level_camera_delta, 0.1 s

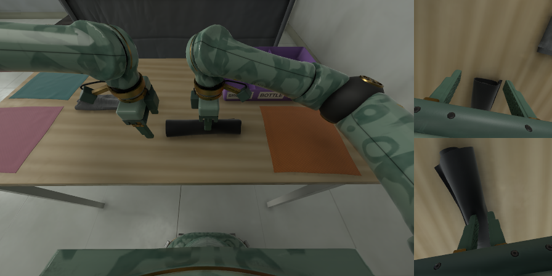R 3 346 277, -2 100 0, -1 0 -100, 18. L -164 325 265, 0 99 11, 0 -11 99, 75. Base. Head 0 57. Camera 401, 0 84 54, 100 0 0

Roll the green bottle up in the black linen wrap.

R501502498 L500500500 B500500500 E499500
